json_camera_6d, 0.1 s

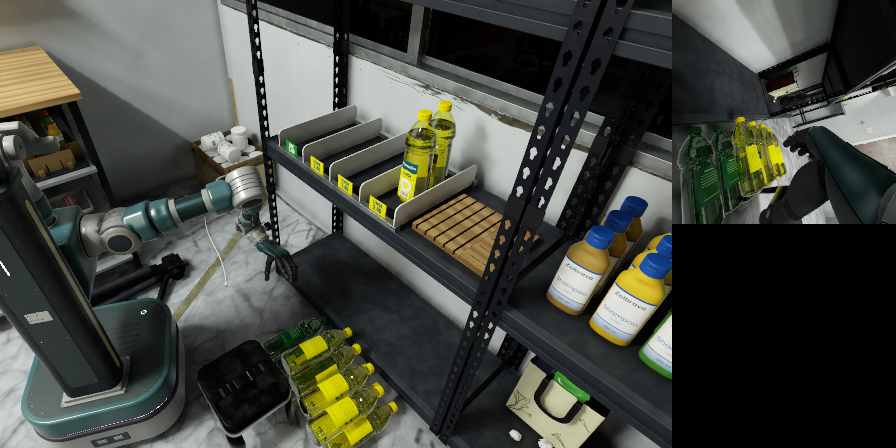R -189 184 1433, 6 99 10, 93 -2 -37, 91, tips 15 -6 124, 21 100 125, 4 100 125, -13 101 122, -27 97 106. Base. Camera 1360, 1 -77 -64
{"arm": {"position": [-0.189, 0.184, 1.433], "rotation": [0.361, -0.114, 0.926, 0.931, -0.021, -0.366], "gripper": 0.091, "thumb": [0.015, -0.006, 0.124], "index": [0.021, 0.100, 0.125], "middle": [0.004, 0.100, 0.125], "ring": [-0.013, 0.101, 0.122], "little": [-0.027, 0.097, 0.106]}, "base": [0.000, 0.000, 0.000]}

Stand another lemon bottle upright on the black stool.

{"arm": {"position": [-0.156, 0.234, 1.429], "rotation": [0.571, -0.141, 0.809, 0.819, 0.035, -0.573], "gripper": 0.091, "thumb": [0.015, -0.007, 0.124], "index": [0.021, 0.100, 0.125], "middle": [0.004, 0.100, 0.125], "ring": [-0.013, 0.101, 0.122], "little": [-0.028, 0.100, 0.104]}, "base": [0.000, 0.000, -0.001]}
